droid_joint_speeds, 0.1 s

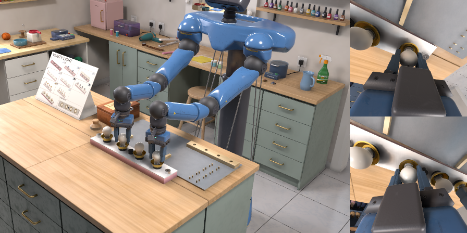R joints -14 68 37 0 -105 161, 727 -58 84, 0 0 -100, -54 84 0, 43. L joints -5 63 47 0 -110 -161, 728 162 84, 0 0 -100, -25 97 0, 43. Torso joints 582. Base. Camera 1858 1199 999, -69 -58 -43, -66 75 4

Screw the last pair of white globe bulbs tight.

[0.00, 0.00, 0.01, 0.00, 0.00, 0.00, 0.61, 0.03, -0.02, 0.04, 0.07, 0.02, -0.05, 0.61, 0.000, 0.000, 0.000, 0.00]
